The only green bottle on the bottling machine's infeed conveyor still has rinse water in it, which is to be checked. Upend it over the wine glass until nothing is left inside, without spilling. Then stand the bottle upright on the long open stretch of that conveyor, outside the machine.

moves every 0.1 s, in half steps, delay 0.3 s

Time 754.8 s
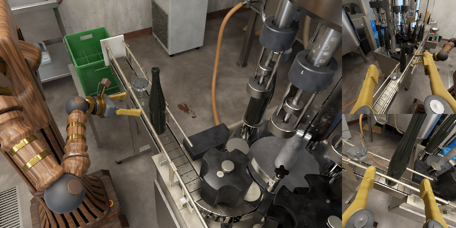C548 R469679423575545549557494418100e434653319 L422606495580525445450477416100e303606548

hold
hold
hold
hold
hold
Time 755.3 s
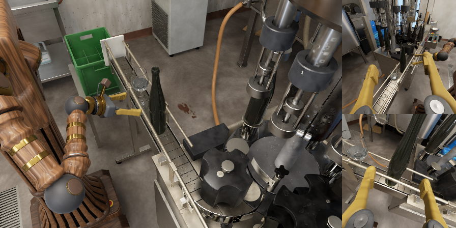C548 R469679423575545549557494418100e434653319 L422606495580525445450477416100e303606548

hold
hold
hold
hold
hold
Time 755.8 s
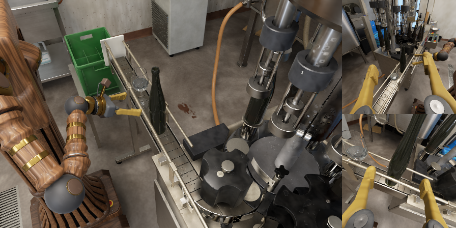C548 R469679423575545549557494418100e434653319 L422606495580525445450477416100e303606548

hold
